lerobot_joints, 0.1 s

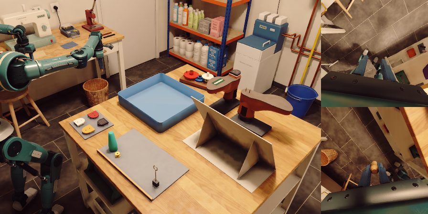R joints 80 32 -75 48 -103 91 68, 616 -318 129, 1 -1 -100, -80 -60 -1, 21. L joints 103 31 -108 96 -80 78 -103, 471 121 163, 0 1 -100, 24 -97 -1, 38. Torso joints 399. Base. Camera -784 -1186 985, 76 25 -60, 31 -95 0
{"right_j1.pos": 80.2, "right_j2.pos": 31.9, "right_j3.pos": -75.3, "right_j4.pos": 48.2, "right_j5.pos": -103.1, "right_j6.pos": 91.0, "right_j7.pos": 68.2, "right_grip.pos": 19, "left_j1.pos": 103.1, "left_j2.pos": 30.8, "left_j3.pos": -108.2, "left_j4.pos": 96.3, "left_j5.pos": -79.7, "left_j6.pos": 78.0, "left_j7.pos": -103.5, "left_grip.pos": 35, "t1.pos": 399.0, "forward.pos": 0.0, "left.pos": 0.0, "turn_left.pos": 0.0}

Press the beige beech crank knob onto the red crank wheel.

{"right_j1.pos": 80.2, "right_j2.pos": 31.4, "right_j3.pos": -75.3, "right_j4.pos": 47.3, "right_j5.pos": -103.1, "right_j6.pos": 90.9, "right_j7.pos": 67.8, "right_grip.pos": 1, "left_j1.pos": 103.0, "left_j2.pos": 30.7, "left_j3.pos": -108.2, "left_j4.pos": 95.8, "left_j5.pos": -79.6, "left_j6.pos": 78.0, "left_j7.pos": -103.8, "left_grip.pos": 35, "t1.pos": 399.0, "forward.pos": 19.0, "left.pos": 8.1, "turn_left.pos": -2.5}
